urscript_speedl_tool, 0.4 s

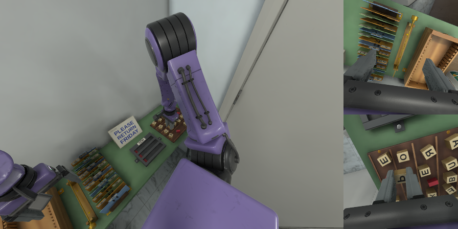R -11 568 451, 0 100 0, -72 0 70, 23. L -344 420 66, 0 100 0, -53 0 -85, 94. Base. Head -58 46. Camera 632, 0 72 69, 100 0 0

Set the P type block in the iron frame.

speedl(in_tool([0.183, 0.074, 0.005, 0.00, 0.01, -0.10]), a=5) # right
rq_move(220) # right
speedl(in_tool([0.000, 0.000, 0.000, 0.00, 0.00, 0.00]), a=5) # left
rq_move(0) # left
set_base([0.000, 0.000, 0.000])
set_head([0.00, 0.00])
